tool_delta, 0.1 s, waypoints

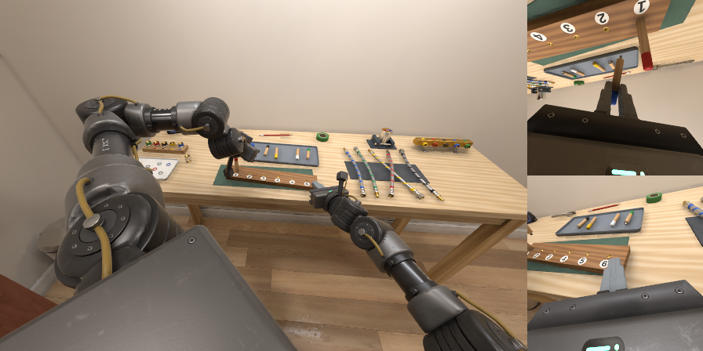R 187 501 537, -20 33 92, 98 0 21, 0. L -50 411 628, 24 59 77, -82 -29 48, 13. Camera 535, 0 65 76, 100 0 0

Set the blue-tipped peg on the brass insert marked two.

R493501502500499500500 L515492499500497474495
